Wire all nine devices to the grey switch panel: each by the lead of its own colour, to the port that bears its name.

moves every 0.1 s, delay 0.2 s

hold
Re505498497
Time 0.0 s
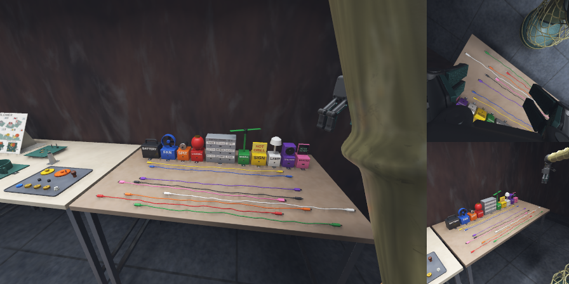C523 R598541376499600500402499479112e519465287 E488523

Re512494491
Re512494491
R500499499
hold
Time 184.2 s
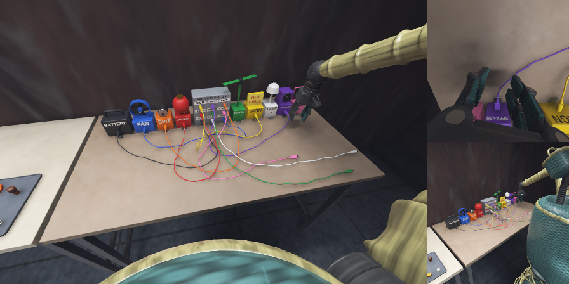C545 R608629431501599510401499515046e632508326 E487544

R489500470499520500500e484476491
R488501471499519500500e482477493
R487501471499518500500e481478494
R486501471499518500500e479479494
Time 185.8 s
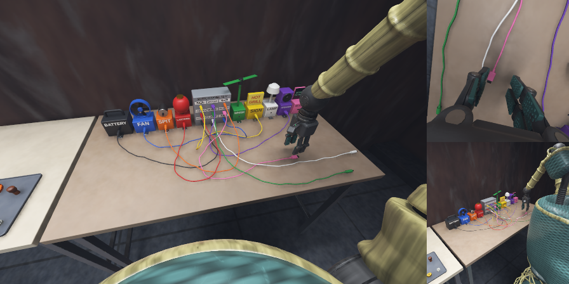C544 R587632380506600502473499596046e595473315 E487544

R499499500500500500500
hold
R500502501500500500483
R500511503
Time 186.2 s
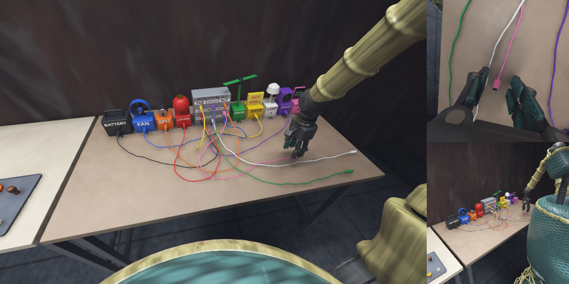C544 R585632376506600502479500598046e591472315 E487544

R500520505499501500500
R499524505
R499522503e498513520
R500516500
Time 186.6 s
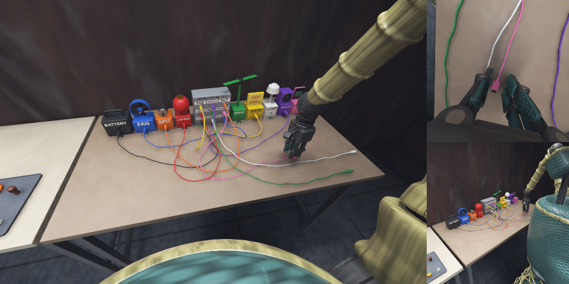C544 R585637378506600501479500598029e590474320 E487544

R500510500
R500505500
hold
hold
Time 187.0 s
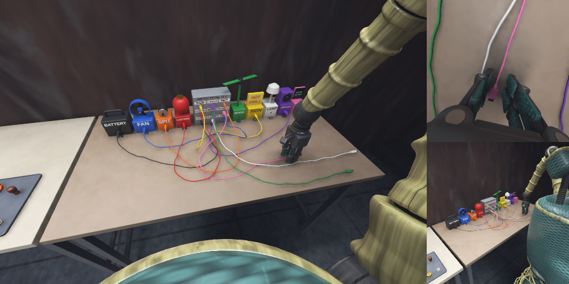C544 R584645379506600501480500598029e589479327 E487544

R500501500500500500490
R499501500500500500490
R499501500500500500490
R500501499500500500481
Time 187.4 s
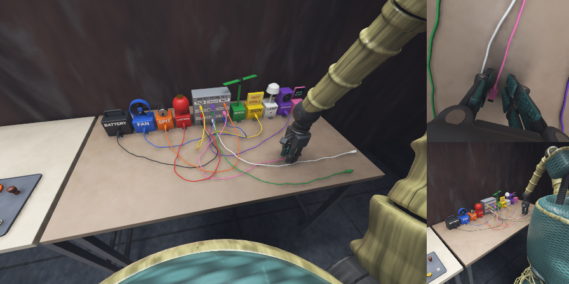C544 R585645379506600501480500598027e590479326 E487544

hold
hold
R500498500500499500500
R502489503500495499500
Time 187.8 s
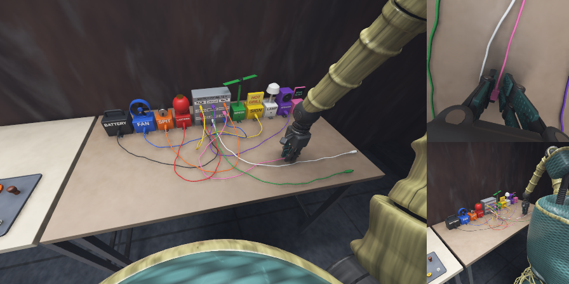C544 R585645379505600501480500598016e590479326 E487544

R504478507500491499500
R507475511500487500500
R509477515500484500500
R510480517500482500500e533504483
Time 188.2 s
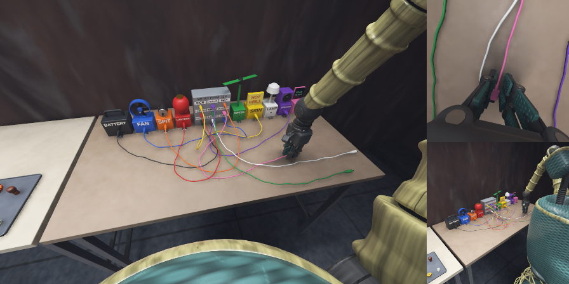C545 R586640380506600501473500596016e592477322 E487544

R510481518500482500500
R511482518500482500500
R512484519500482500500
R514487520500482500500
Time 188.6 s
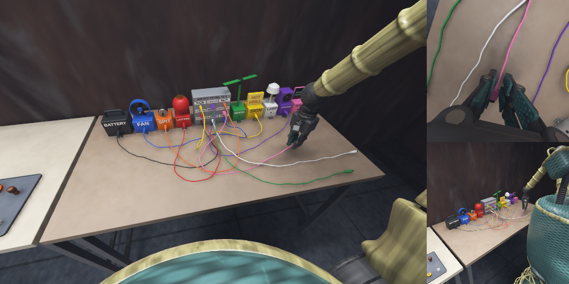C545 R590631387505600503449500586016e606478314 E487544

R516489520500483500500e529514494
R517492520501483500500e529517495
R518494520501482500500e526518497
R519497519500482499500e525519499
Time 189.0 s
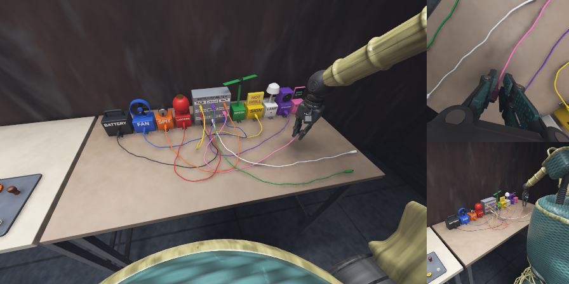C545 R596625396504600504428500569016e619484311 E487544

R520499519500482499500
R520501519500482500500
R520502518501482500500
R520503517501483500500
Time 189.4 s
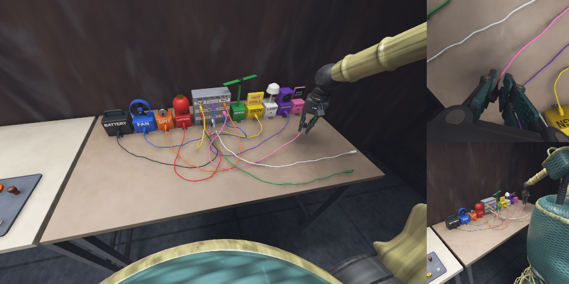C544 R605623404503600505412500547016e630492310 E487544

R520504517500483500500e520524502
R521505517500482500500e520525503
R521506518501482500500e518524504
R519506519501482499500e515524506
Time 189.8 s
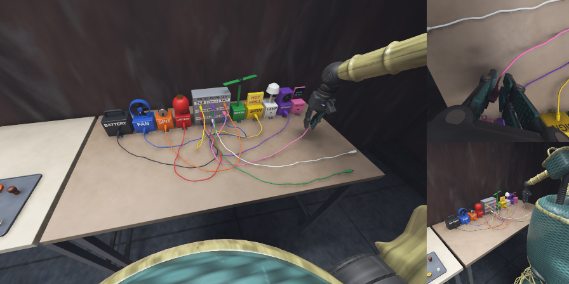C544 R614625412501600506402499522016e640502311 E487544

R518507519501483499500e512524508
R518509521500484500500
R518511523500485500500
R517515530501491500500
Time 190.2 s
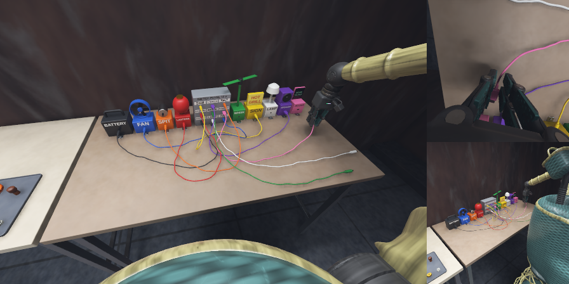C545 R623628420499600506400500494016e646513314 E487544

R513518534
R506518532
R500515525e489514523
R497507513e494508512
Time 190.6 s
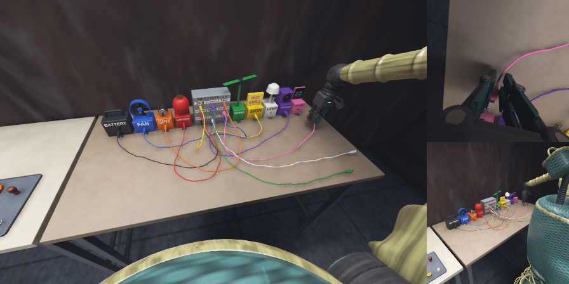C545 R630634433498600505402499480016e645523323 E487544

R498501503e499502503
Re500499500
hold
R497500501
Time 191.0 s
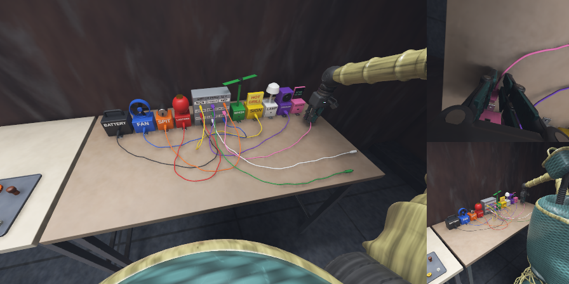C545 R631639440498600506402499481016e643527330 E487544

R494499513
R490498528500500499500
R489498531
R491499524e487509518
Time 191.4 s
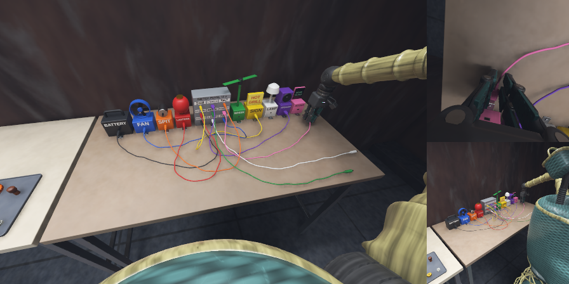C544 R630639442498600506402499481016e641527332 E487544

R496498514e495508509
R499499507e497504504
R500499504e498501502
R501499502
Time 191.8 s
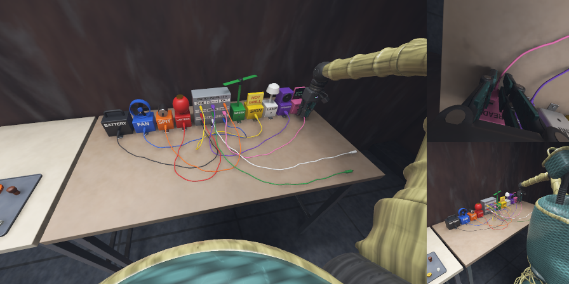C544 R627639453499600506402500481016e634531340 E487544

R500499503
R498499504
R498499505502501500500
R497499507504500501500
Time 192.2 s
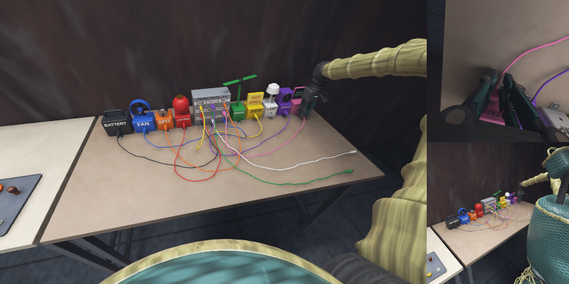C544 R627638454499600505402500480016e634531341 E487544

R496499510505500501500
R495499512
R495499512
hold
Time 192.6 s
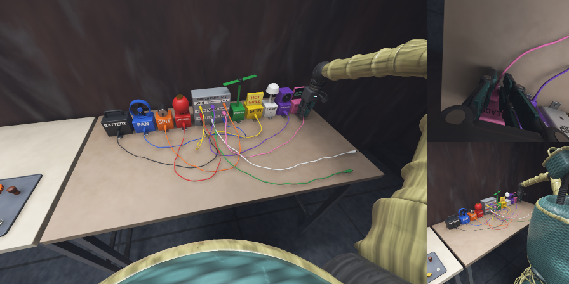C544 R627639455498600507402500480016e634532342 E487544

hold
R497498503
R498498498
R498498497
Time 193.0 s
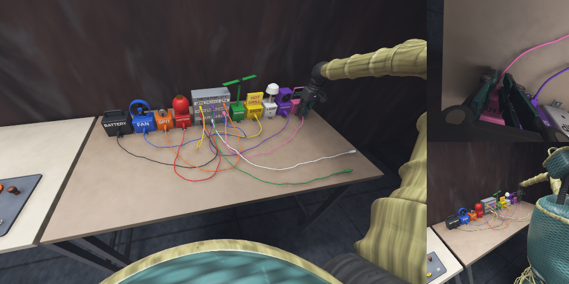C544 R626639456499600507402500481016e633532343 E487544

R498498498
R498497498
hold
hold
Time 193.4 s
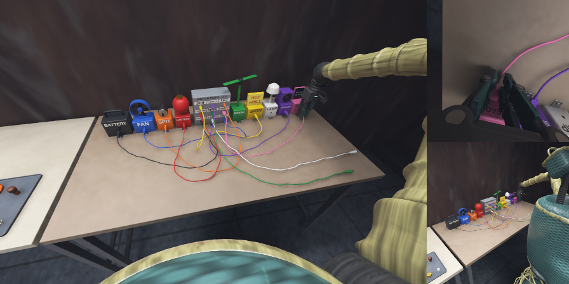C545 R626639455498600510402500481016e633530340 E487544

hold
hold
hold
hold
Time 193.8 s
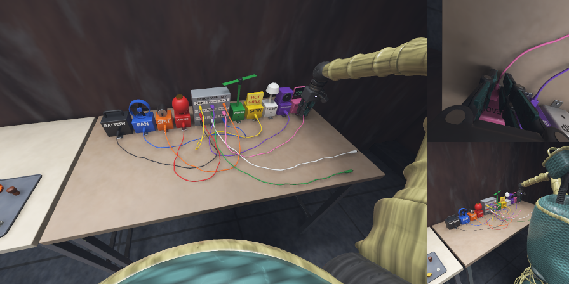C545 R626639454498600510402500481016e633530340 E487544

hold
hold
hold
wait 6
R499497498501500500530
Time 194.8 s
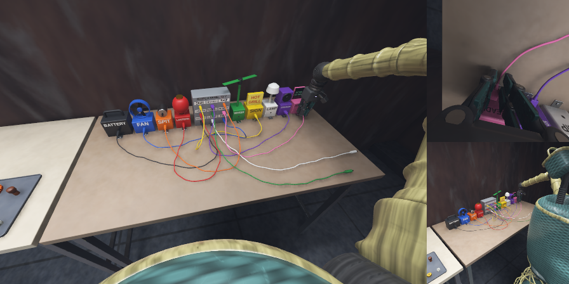C545 R626639455498600510402500481016e634530340 E487544

R499496498
R500489492500501500500
R502483486500504500500
R504483482500510500500
R504486480499516500500e506485484
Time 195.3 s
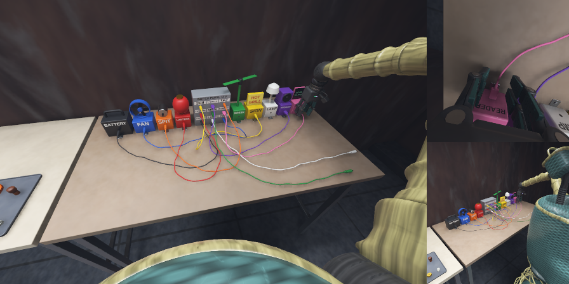C545 R627637453498599510402500482046e635529339 E487544

R503490478498519500500
R504493477498519500500
R504494477499519500500
R503495477499519500500
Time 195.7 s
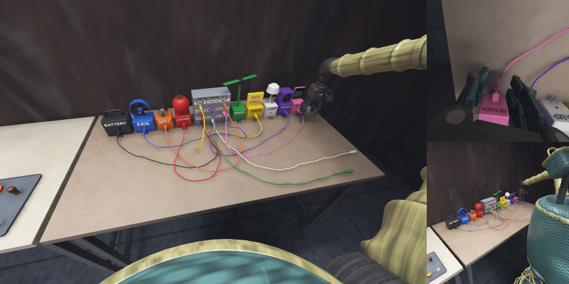C545 R628631445500600510400500503046e638522331 E487544

R503497477499519500500
R503498477498519501500
R503499476498519501500e500487488
R503500476499519500500e499486488
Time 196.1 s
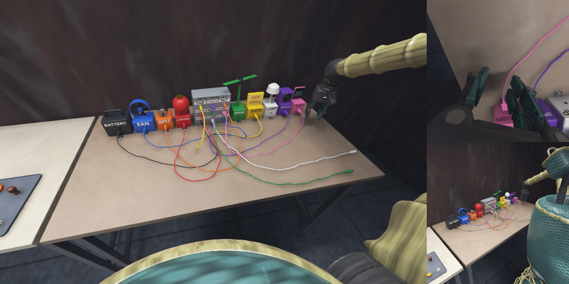C545 R630629435503600508405500532046e637514326 E487544

R503501476499518500500
R502500477498518500500
R502501477499519501500
R502502477499519501500
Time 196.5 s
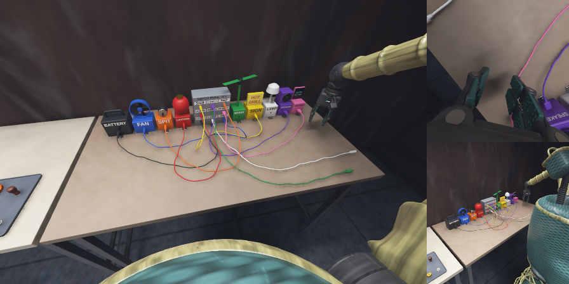C544 R632630425504600506418499557046e637507320 E487544

R502502476499519501500e495487492
R501503476499519500500e495488492
R501503476499519500500e493487493
R501503476499519501500
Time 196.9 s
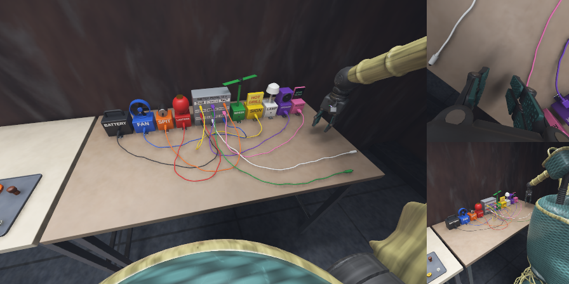C545 R633631415503600504438499578046e634501317 E487544

R502502476499517501500
R502503477499514501500
R501502486
R500500495500502500500
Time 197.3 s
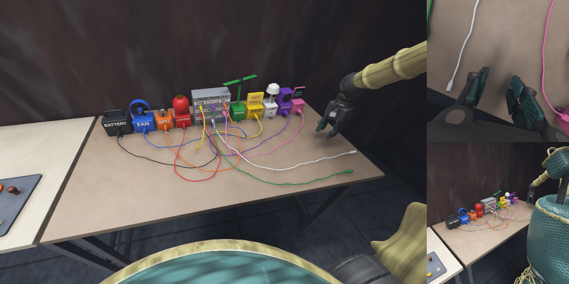C545 R633633404503600502462500592046e631495313 E487544

hold
hold
hold
hold
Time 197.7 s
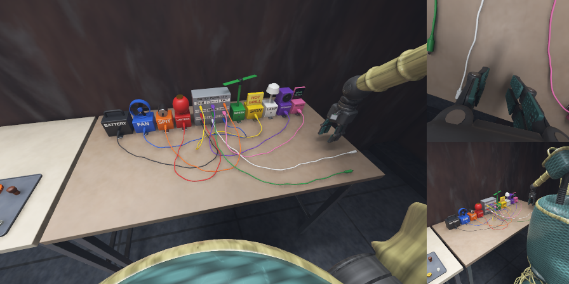C545 R634633401503600501468500595046e630493312 E487544

B500500495
B500500481
B500500466
R502499498 B500500460
B500500465
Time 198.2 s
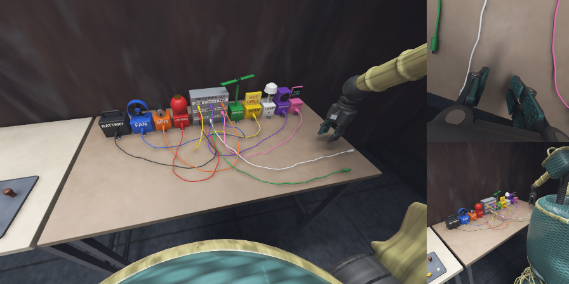C545 R634633400503600501468500595046e630493312 E487544

B500500482
R496499502
hold
hold
